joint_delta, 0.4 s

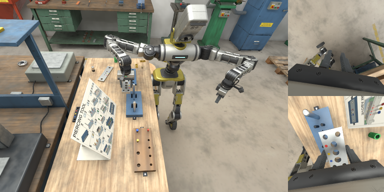R joints 57 108 -47 131 104 -92 29, 258 -399 171, 0 0 -100, -4 -100 1, 58. L joints 101 52 -89 108 99 -97 101, 419 218 176, 0 1 -100, 70 -71 0, 29. Torso joints 418. Base. Camera 1064 -383 921, -68 10 -73, 9 99 5

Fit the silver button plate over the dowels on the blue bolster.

R433331528516400480635490 L500502500502500500501500 B500500500
